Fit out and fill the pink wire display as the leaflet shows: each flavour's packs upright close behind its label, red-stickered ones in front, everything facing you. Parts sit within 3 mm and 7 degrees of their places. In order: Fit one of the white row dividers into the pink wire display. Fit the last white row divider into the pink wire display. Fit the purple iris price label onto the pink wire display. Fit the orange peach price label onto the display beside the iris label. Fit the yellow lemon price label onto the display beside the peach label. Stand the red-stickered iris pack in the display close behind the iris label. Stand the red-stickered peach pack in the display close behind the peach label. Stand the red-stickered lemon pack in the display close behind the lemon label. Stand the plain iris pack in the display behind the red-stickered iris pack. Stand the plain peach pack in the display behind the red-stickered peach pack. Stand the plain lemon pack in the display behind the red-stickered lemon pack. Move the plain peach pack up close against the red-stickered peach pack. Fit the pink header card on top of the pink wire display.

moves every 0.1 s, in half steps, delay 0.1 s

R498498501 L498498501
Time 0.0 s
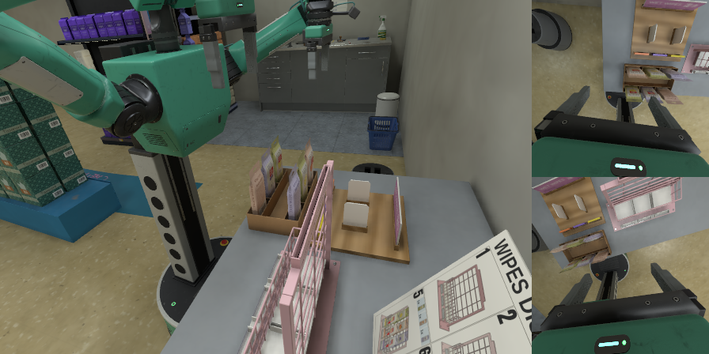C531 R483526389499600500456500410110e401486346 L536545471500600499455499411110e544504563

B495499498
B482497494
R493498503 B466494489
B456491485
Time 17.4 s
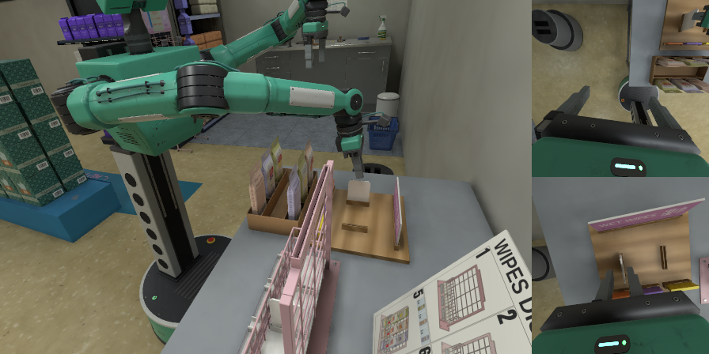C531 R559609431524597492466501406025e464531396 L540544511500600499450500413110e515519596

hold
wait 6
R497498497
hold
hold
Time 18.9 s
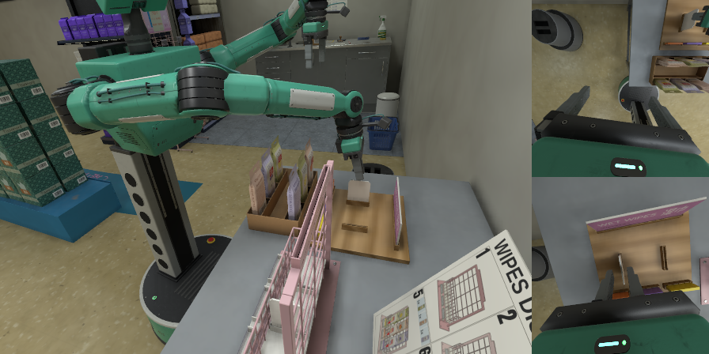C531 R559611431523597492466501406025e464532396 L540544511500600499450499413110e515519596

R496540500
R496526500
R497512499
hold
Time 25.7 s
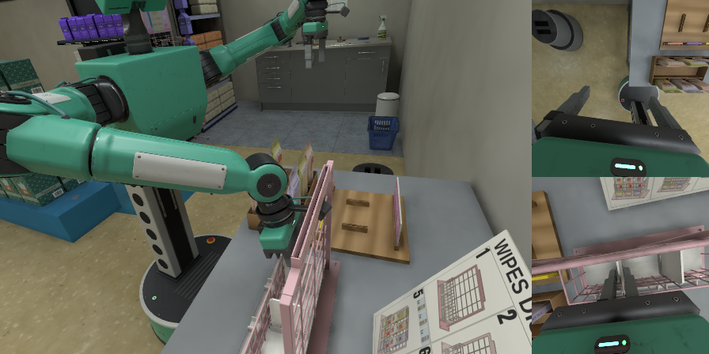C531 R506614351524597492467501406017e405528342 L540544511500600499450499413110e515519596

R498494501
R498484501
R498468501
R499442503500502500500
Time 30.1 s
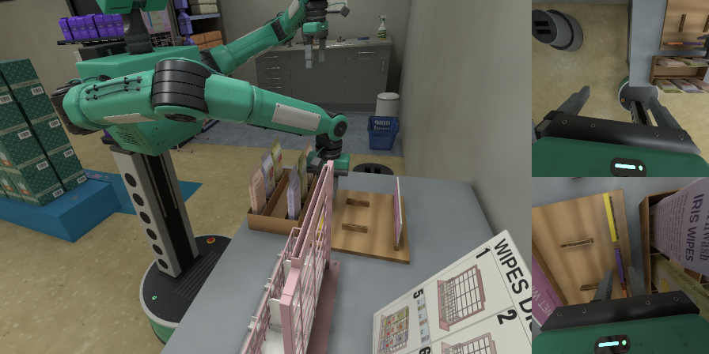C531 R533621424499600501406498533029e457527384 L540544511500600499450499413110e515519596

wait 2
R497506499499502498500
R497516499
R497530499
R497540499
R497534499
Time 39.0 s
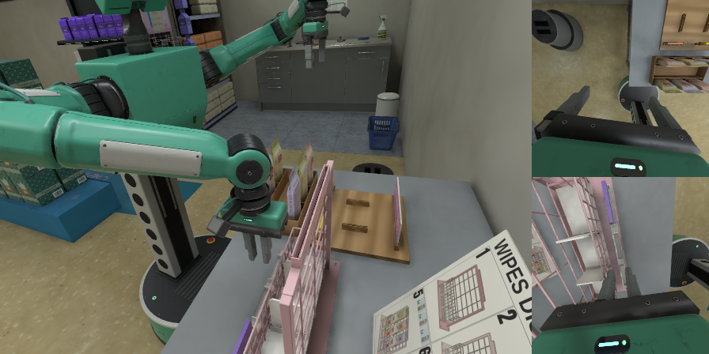C531 R489604354500600501406500534019e398522340 L540544511500600500450500413110e515519596

R551486600e574490529
R553492599502500499503e576490535
R555496598
R557498597
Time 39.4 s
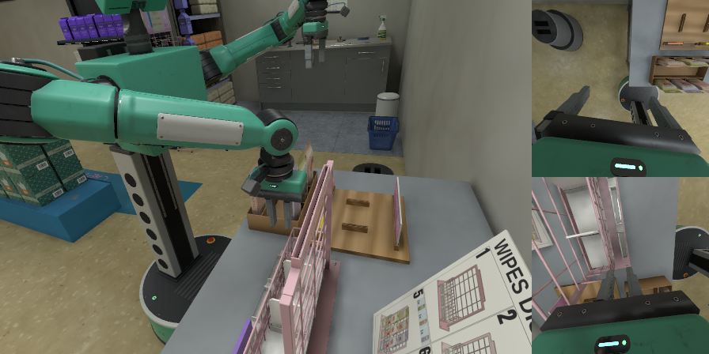C531 R500602376499600501406499534023e412519347 L540544511500600500450500413110e515519596

R554502596
R554506596499498498503
R556508596e582506560
R557512593e580506566
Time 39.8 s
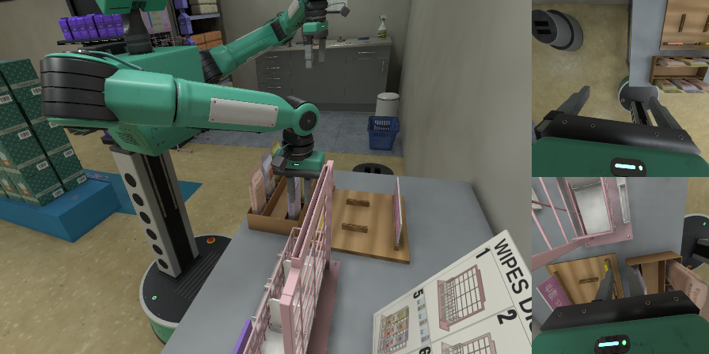C531 R512603397499600501406499533026e429519356 L540544511500600500450500413110e515519596

R557514593
R555518594
R554522595
R554524595500500500503
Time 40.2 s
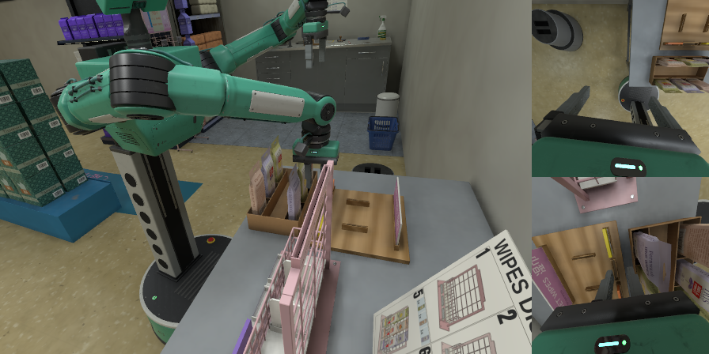C531 R524607415499600501406499533026e446521371 L540544511500600499450499413110e515519596

R552530591
R551532589
R543534580
R533534566
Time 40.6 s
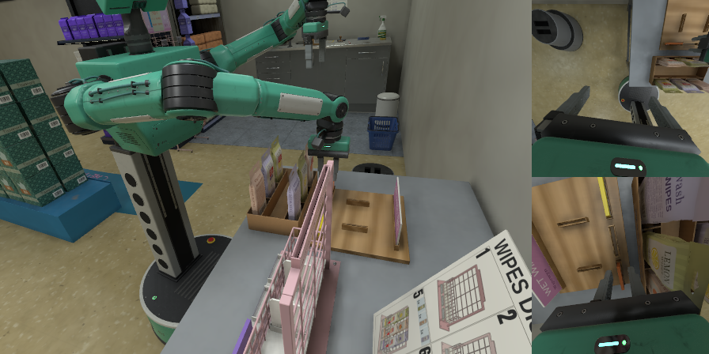C531 R537614437499600501406498533029e459529388 L540544511500600499450499413110e515519596

R520530541
R508520518
R500510504
hold
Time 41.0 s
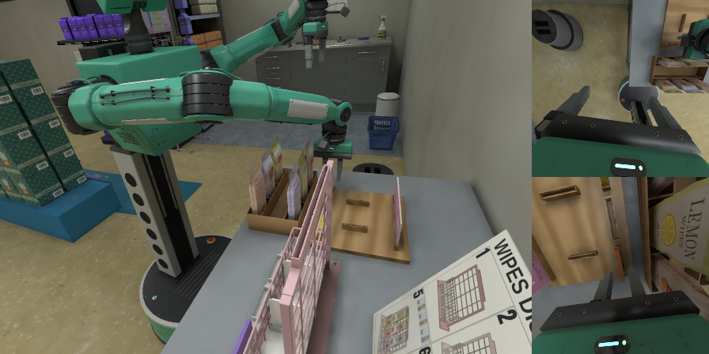C531 R541620445499600501406498533029e465535397 L540544511500600499450499413110e515519596

R497498499
hold
hold
hold
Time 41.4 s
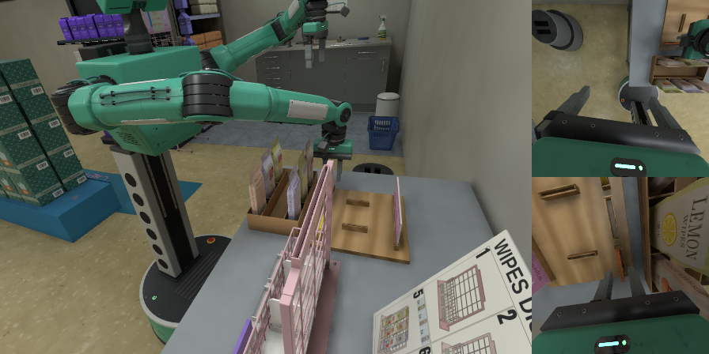C531 R541620445499600501406499533029e465536398 L540544511500600499450499413110e515519596

R497498497
R496498495
Re500496504
hold
R496496502
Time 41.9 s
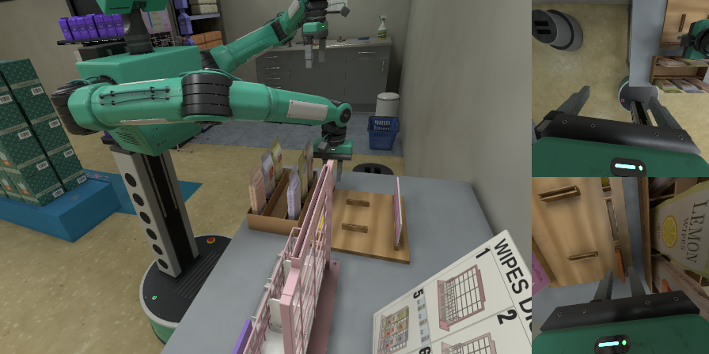C531 R541620445499600501406499533029e465535397 L540544511500600499451499413110e515519596

hold
hold
hold
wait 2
R497508499
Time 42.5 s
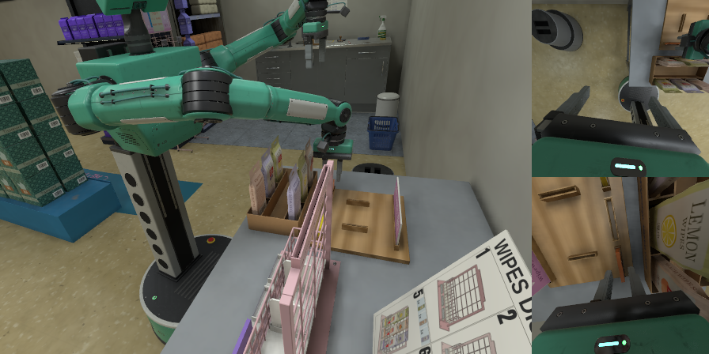C531 R541620445499600501406499533029e465534398 L540544511500600499450499413110e515519596

R497518499499500498500
R496532500
R496540500
R496538500
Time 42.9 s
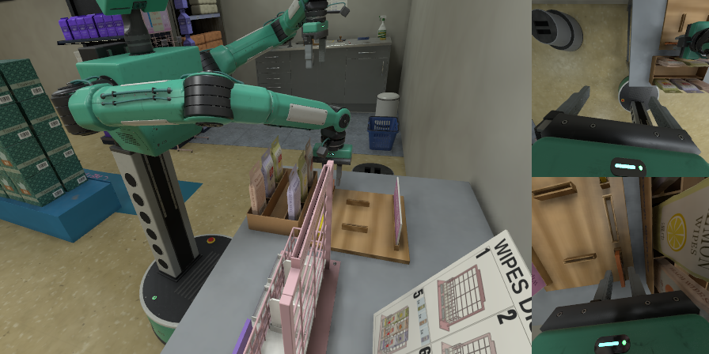C531 R540625445500600501406499533029e465537398 L540544511500600499450499413110e515519596

R497524499
R497510499
R497502499
hold
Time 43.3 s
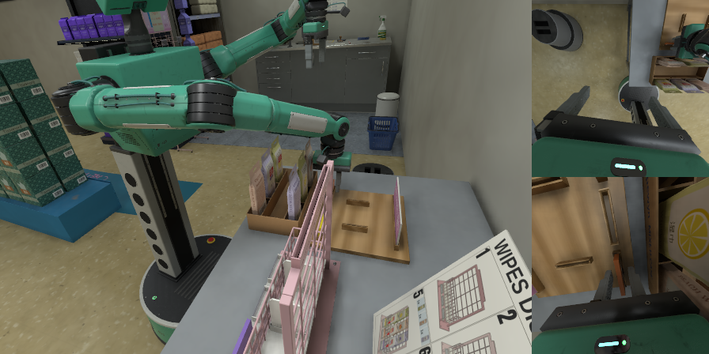C531 R540630445500600501406499533029e466540399 L540544511500600499450499413110e515519596

R497496499500502500471
hold
R497498499
hold
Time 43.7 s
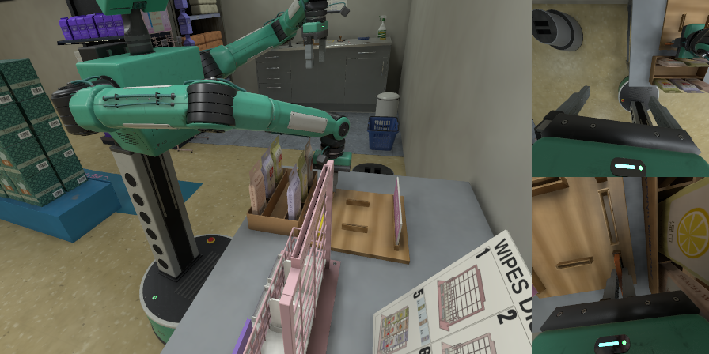C531 R541630445500600501406499534007e466540399 L540544511500600499450499413110e515519596

hold
hold
R497486499
R497472499
R497458497
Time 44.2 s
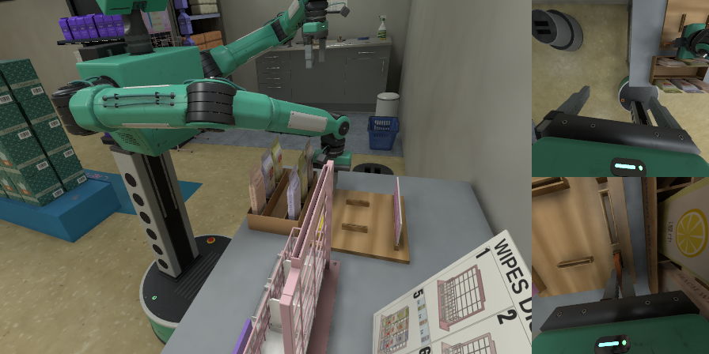C531 R541629445500600501406499534007e465540399 L540544511500600499450499413110e515519596

R495452493
R487452480
R478452459
R466450436
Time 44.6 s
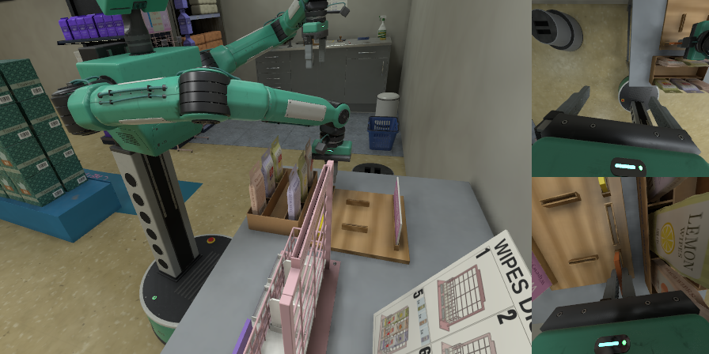C531 R539619442500600500406500534007e464534396 L540544511500600499450499413110e515519596

R454448424
R445450417
R443452418e443460429
R440458415e440464430
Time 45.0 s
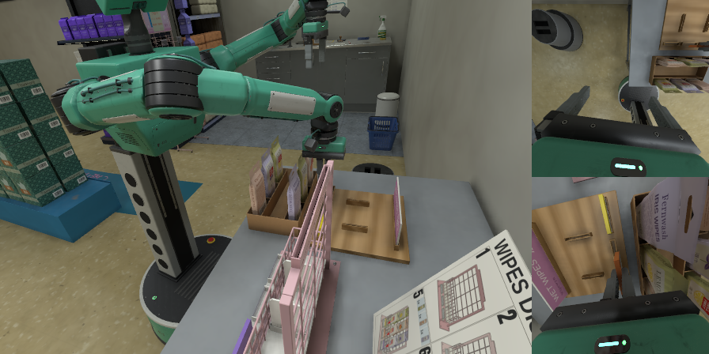C531 R531610428500600501406500534007e454526381 L540544511500600499450499413110e515519596

R440464415500500500500e433472431
R439470413e433480435
R436472412e430484439
R436480412e429492441
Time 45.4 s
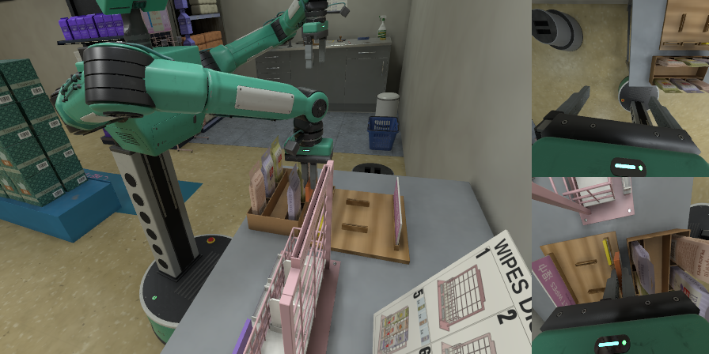C531 R519602409501600501406501534007e439518365 L540544511500600499451499413110e515519596

R437484409e426496445
R437490409e426498449
R439498409e428506453
R440506406e430508458
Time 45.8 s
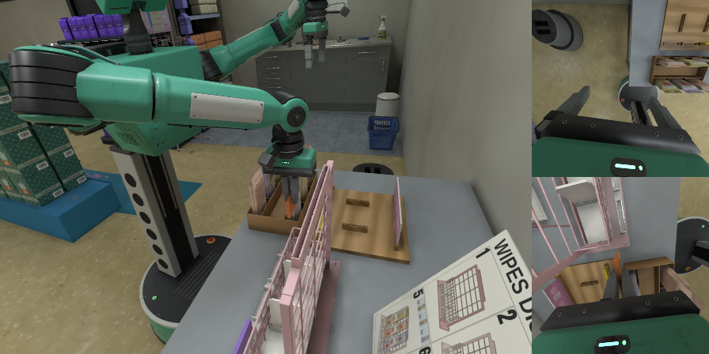C531 R504599387501600501406501534007e423516353 L540544511500600499450499413110e515519596

R442512405
R446520405
R452528408
R458538407500500500500
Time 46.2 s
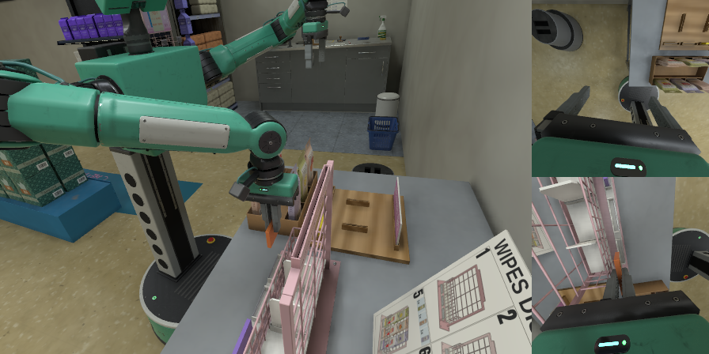C531 R493603367501600501406500534007e407519344 L540544511500600499450499413110e515519596

R464546411e466530482
R471552423e479530487
R482550438500500500500e492528492
R490540461
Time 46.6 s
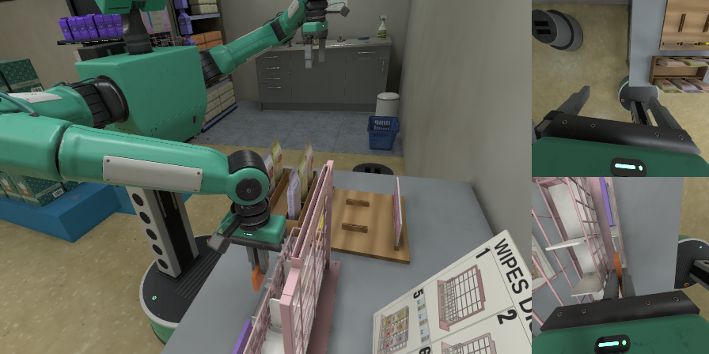C531 R486613349501600501406500534007e398525340 L540544511500600499450500413110e515519596

R497526482
R498510496
hold
hold
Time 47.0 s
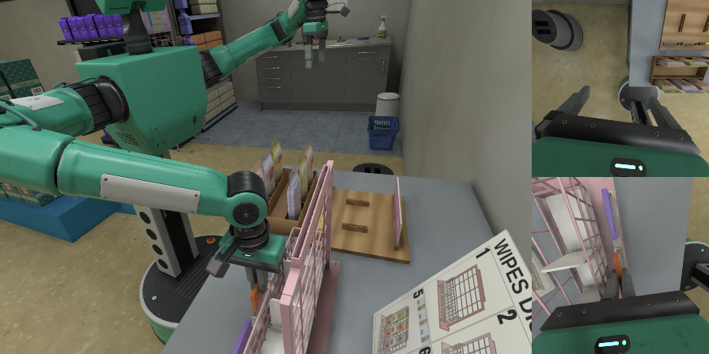C531 R486618345501600501406500534007e397529339 L540544511500600500450500413110e515519596

R498498501
hold
R499500503
hold
R499498503
hold
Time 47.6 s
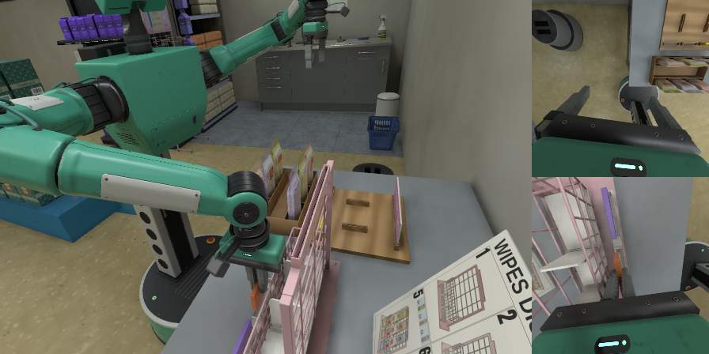C531 R486618345501600501406500534007e398529339 L540544511500600500450500413110e515519596

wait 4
R498506501
R496516502
R496522502
R498522501
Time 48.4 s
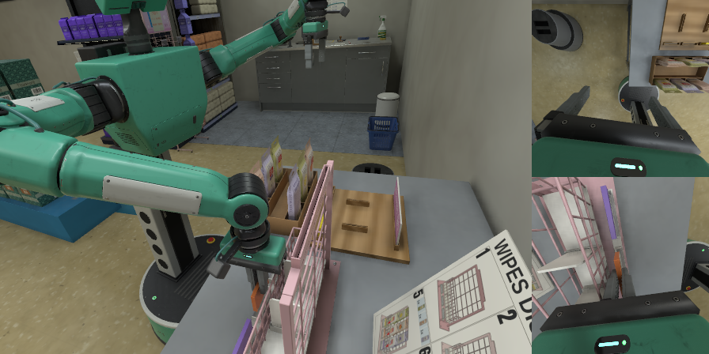C531 R486620345501600501406500534007e398530339 L540544511500600500450500413110e515519596

R498520501
R499518503
R498516501
R498514501
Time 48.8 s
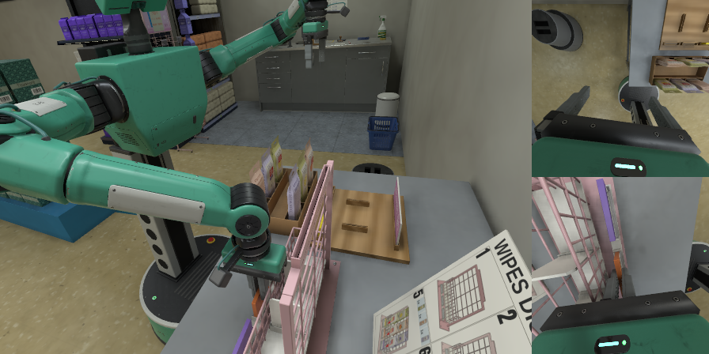C531 R486625345501600501406500534007e399532339 L540544511500600500450500413110e515519596

R498508501
hold
hold
hold
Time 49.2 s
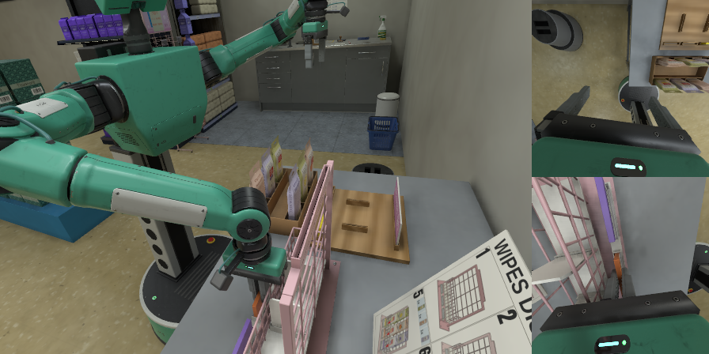C531 R486627346501600501406500534007e400533339 L540544511500600499450500413110e515519596

R498498501500500500500
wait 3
R498498501500500500512
hold
hold
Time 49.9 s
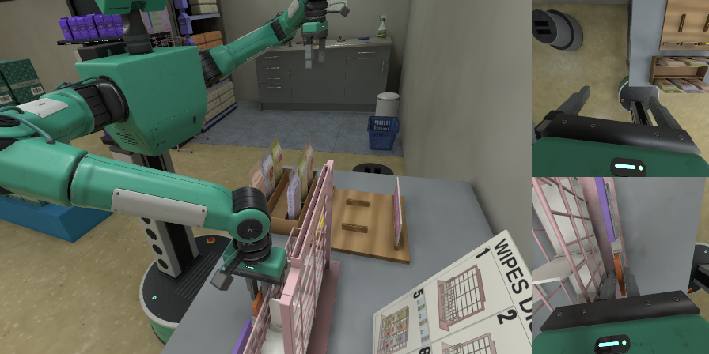C531 R486627346500600501406500534019e400533339 L540544511500600500450500413110e515519596

hold
R498494501
R498484501
R497472503
R499464507
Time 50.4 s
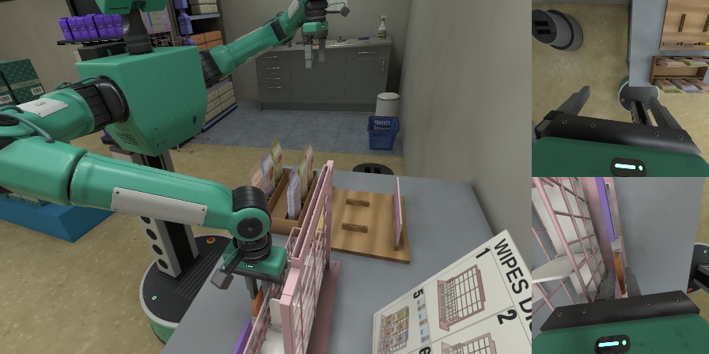C531 R486625346500600501406500534019e399532339 L540544511500600500450500413110e515519596

R501460522502500499500
R504458544
R509454568
R519450585e533468516
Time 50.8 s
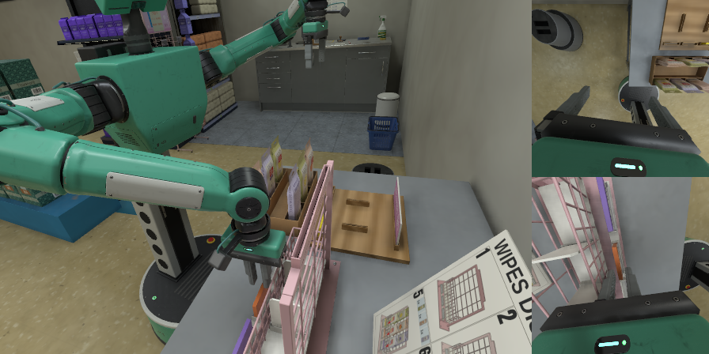C531 R486617350501600501406500534019e398529339 L540544511500600500450500413110e515519596

R530448591500500500503e546466522
R542452593e560468529
R550460587e569476534
R562470584
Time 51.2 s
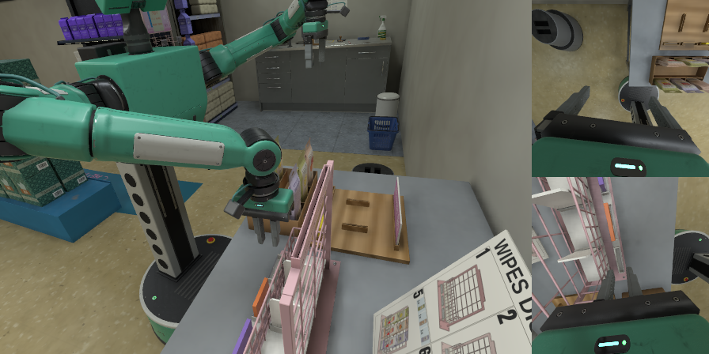C531 R493607369500600501406500534022e407521343 L540544511500600499451500413110e515519596

R573484578500500500504
R578500575
R578518571
R576536565
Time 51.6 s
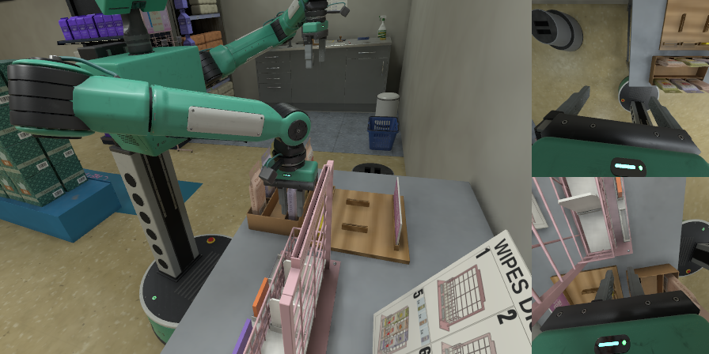C531 R508604386500600501406499534026e424520353 L540544511500600500450500413110e515519596

R567550560
R553558553499498498500e571536554
R537556541499498498503e556536545
R518544523
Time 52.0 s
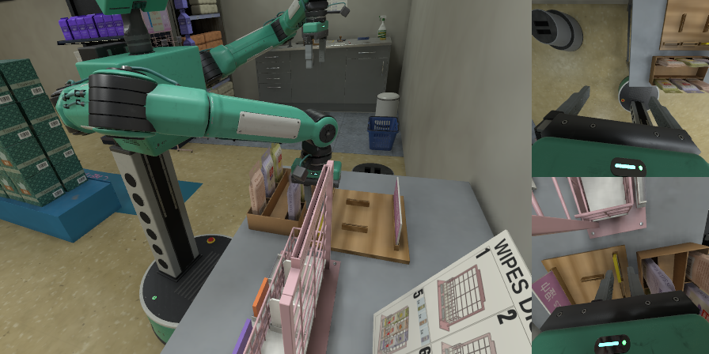C531 R521612398499600501406499534026e441527364 L540544511500600499450499413110e515519596

R506530508
R500512500
hold
hold
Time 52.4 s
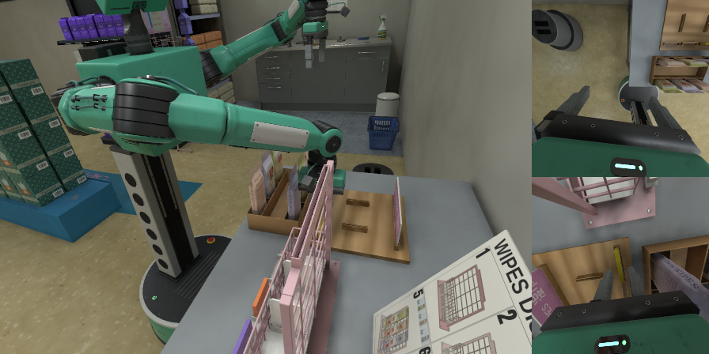C531 R526621403500600501406499533029e445531367 L540544511500600499450499413110e515519596

hold
hold
hold
hold
hold
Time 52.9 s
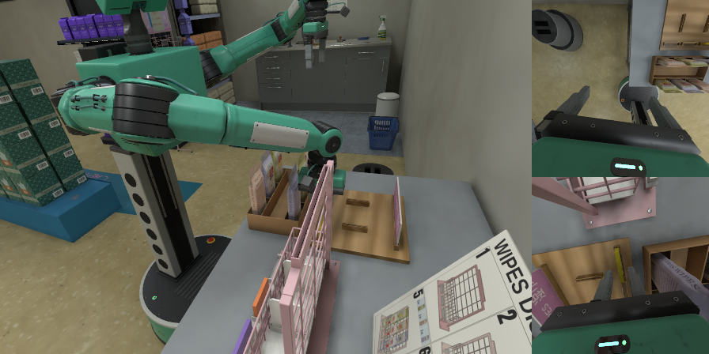C531 R526621403500600501406500533029e445531367 L540544511500600499451499413110e515519596

R495498498
hold
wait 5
R497506499
R499514498
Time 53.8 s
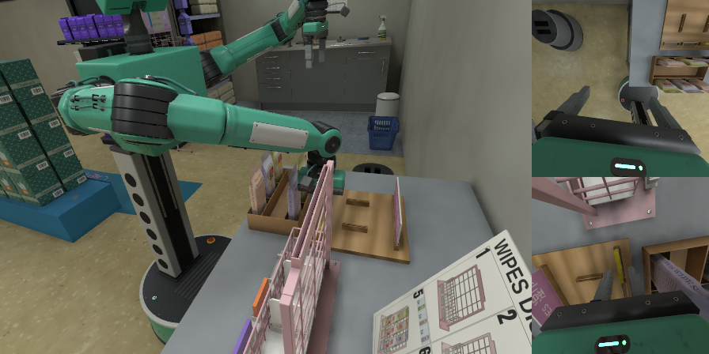C531 R525621403500600501406500533029e445531367 L540544511500600499450499413110e515519596

R499528498
R499538498
R499534498
R498522501
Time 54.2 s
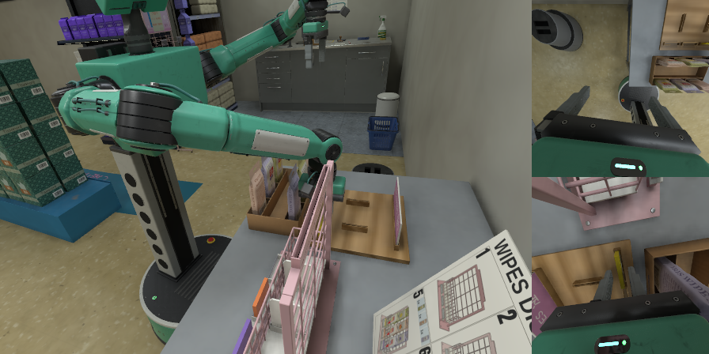C531 R526627402500600501406500533029e446535367 L540544511500600499450499413110e515519596

R498508501
hold
hold
R497498499500502500471
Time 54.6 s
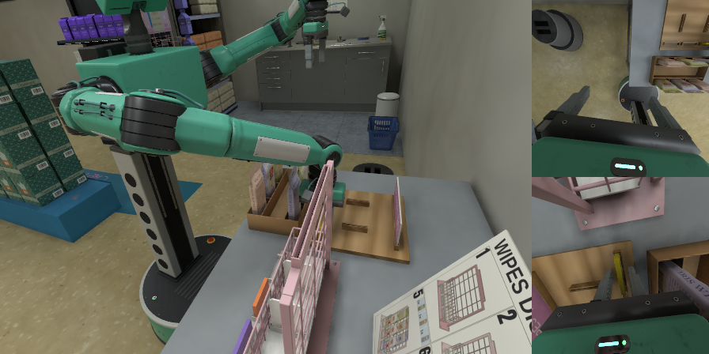C531 R526630403500600501406500533029e446537368 L540544511500600499450499413110e515519596

hold
R497498499500500500500
hold
hold
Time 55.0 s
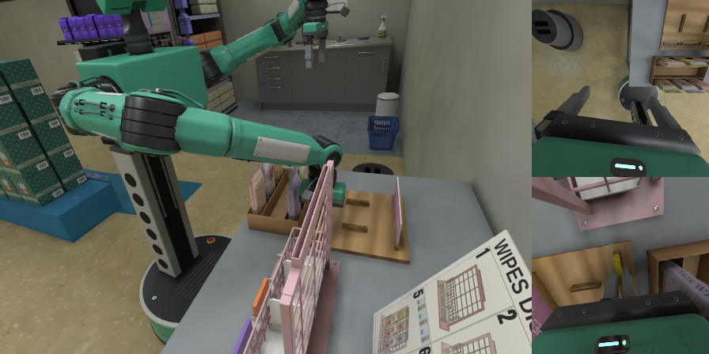C531 R526630402500600501406499534007e446537368 L540544511500600499450499413110e515519596

hold
R496486500
R496470500
R495450498
R491434493
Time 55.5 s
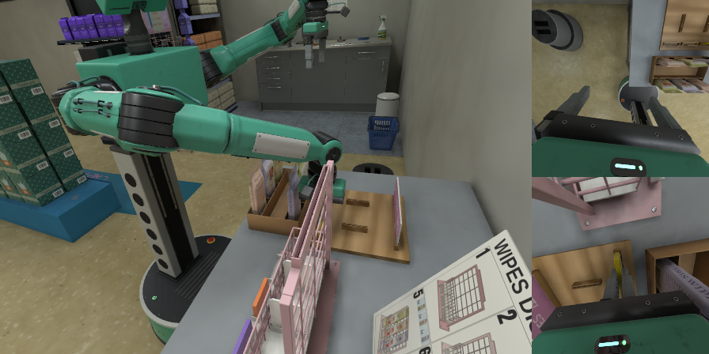C531 R526626402500600501406499534007e446535367 L540544511500600499450499413110e515519596

R472422481
R452422470e455450467
R431440460e440454456
R414460452
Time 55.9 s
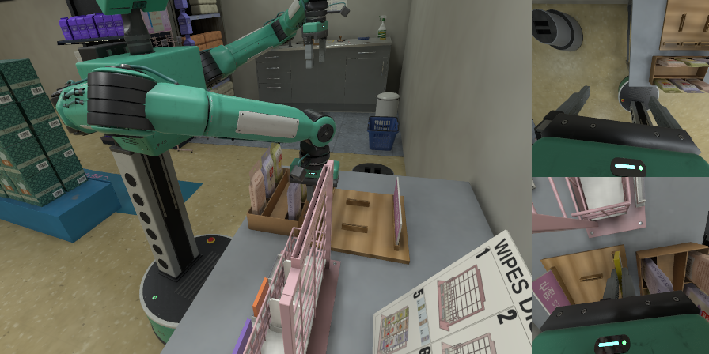C531 R519610398500600501406500534007e439526362 L540544511500600499450499413110e515519596

R408486444
R415504434
R428522424501500502500
R443530418e441518464
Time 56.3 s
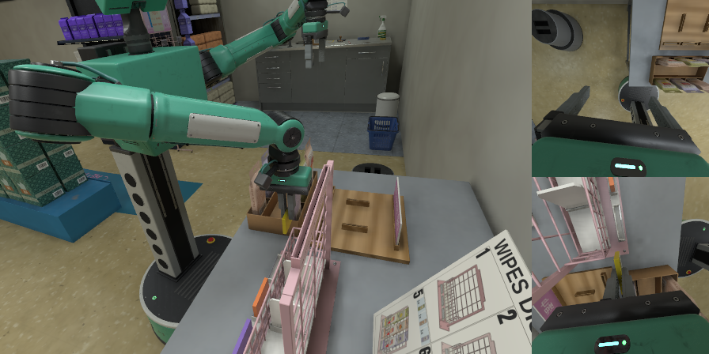C531 R501608385500600501406500533007e421521351 L540544511500600499450499413110e515519596

R458534422e457516475
R473532433
R486526456
R493520479
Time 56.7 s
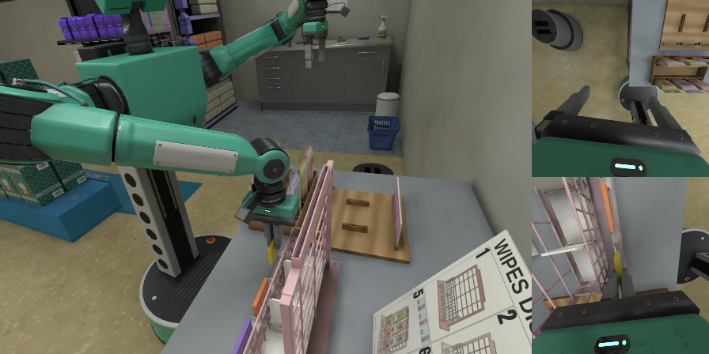C531 R494616369500600501406499534007e410525344 L540544511500600499451499413110e515519596

R498510494
hold
hold
hold
hold
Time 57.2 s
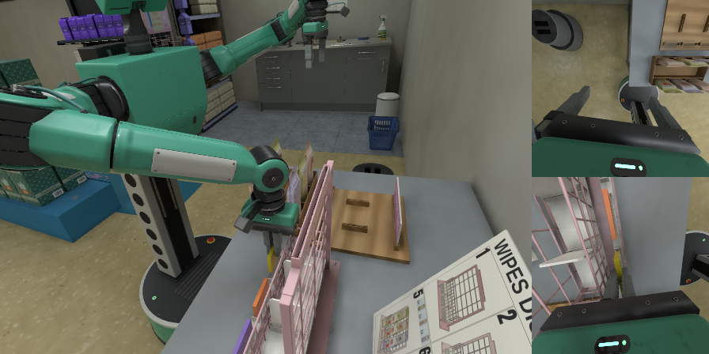C531 R494618368500600501406499534007e410526344 L540544511500600499450499413110e515519596

hold
R499498503
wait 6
R498508501
R498516501
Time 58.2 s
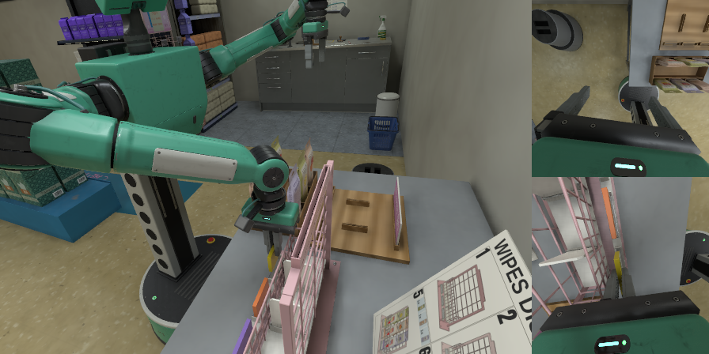C531 R494618368500600501406499534007e410526344 L540544511500600499450499413110e515519596

R498522501
R497522499
R497522499
R498520501
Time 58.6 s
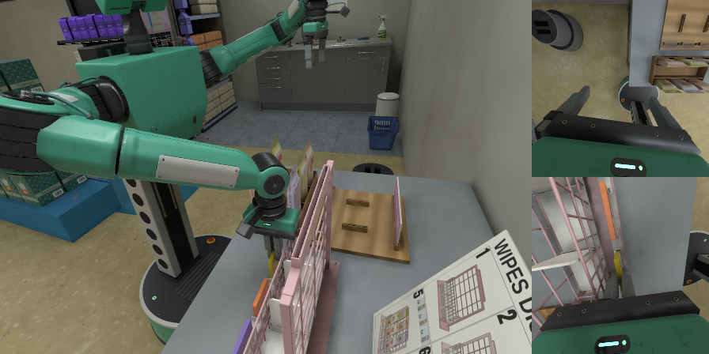C531 R494622368499600501406499534007e411529344 L540544511500600499450499413110e515519596

R498518501
R498514501
R498506501
hold
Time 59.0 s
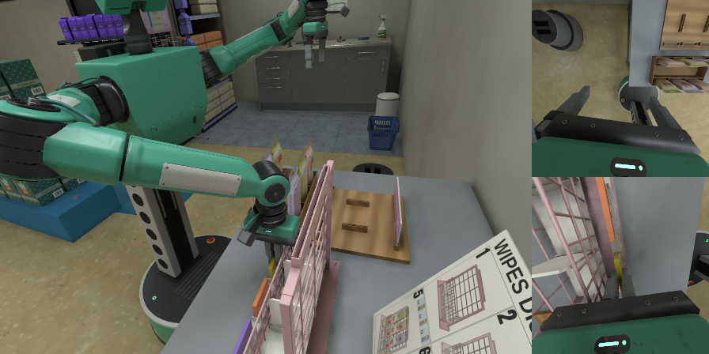C531 R494626368500600501406499534007e412531344 L540544511500600499450499413110e515519596

hold
R498498501
hold
hold
hold
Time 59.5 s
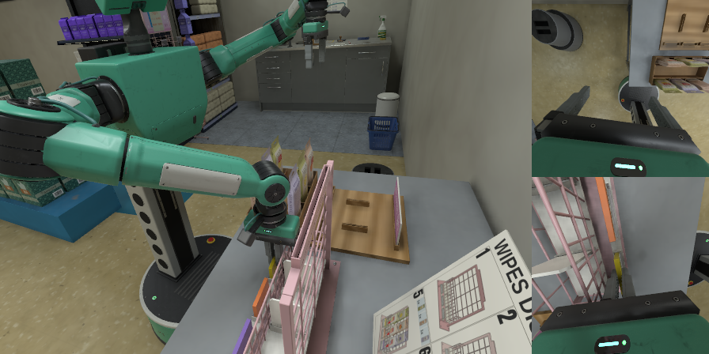C531 R494626368500600501406499534007e412531344 L540544511500600500450500413110e515519596

R498500501500500500512
hold
hold
hold
R497496499
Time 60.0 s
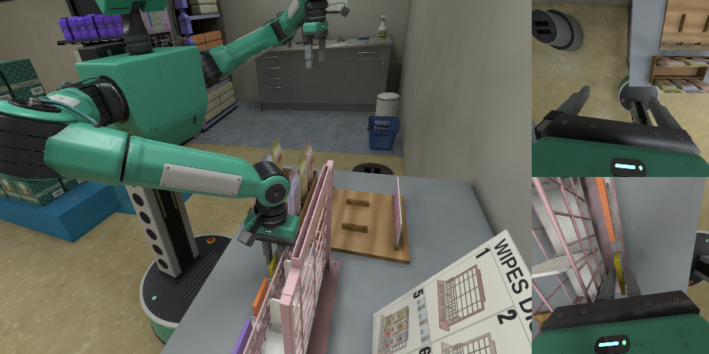C531 R494627368499600501406499534019e412531344 L540544511500600499450499413110e515519596

R497490499
R496480502
R496458506
R498434510
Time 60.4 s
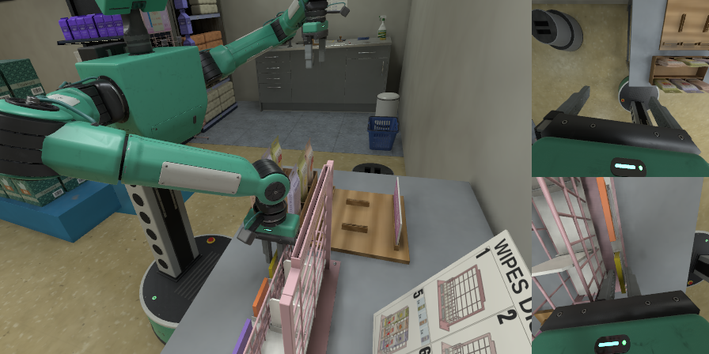C531 R494625368499600501406499534019e412530344 L540544511500600500450499413110e515519596

R497422529
R496418552
R494426572e511458515
R494436583500500500505e519456520
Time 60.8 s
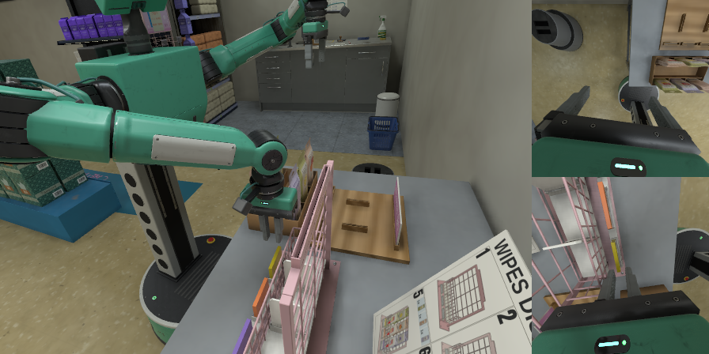C531 R493610374500600501406499534019e410523344 L540544511500600500450500413110e515519596

R494446592e527464523
R495452596500500500506e531466526
R495458596
R494462598500502500505
